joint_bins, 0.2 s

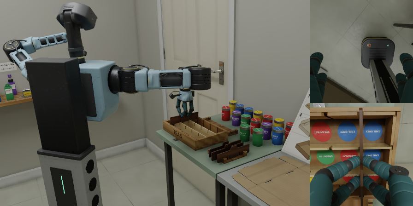R joints 87 78 -96 110 -91 81 163, 421 -348 84, -2 5 -100, 66 75 2, 0, tips 19 -7 130, 19 7 130, -19 7 130, -19 -7 131. L joints 139 64 -111 126 -59 97 -30, 346 222 293, 0 0 -100, 0 -100 0, 112, tips 19 66 131, 19 -66 131, -19 -66 131, -19 66 131. Torso joints 668. Base. Camera -1005 -790 649, 87 37 -31, 37 -93 -7

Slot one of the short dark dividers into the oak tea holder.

126 130 127 133 121 123 132 0 128 128 128 128 128 128 128 128 128 128 128 128 128 128 128 128 128 128 128 255 128 128 128 128 128 128 128 128 128 128 128 128 128 128 128 128
